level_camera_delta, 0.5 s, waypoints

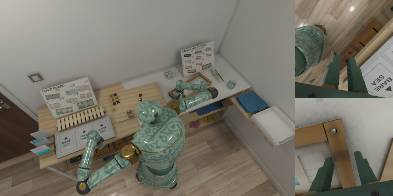R 281 1325 935, 0 100 1, -79 1 -62, 38. L -371 1235 413, -1 100 0, -76 0 65, 14. Base. Camera 1382, -1 82 58, 100 1 0

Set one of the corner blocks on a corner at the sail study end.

R311479498499452500501 L500500500 B500500500
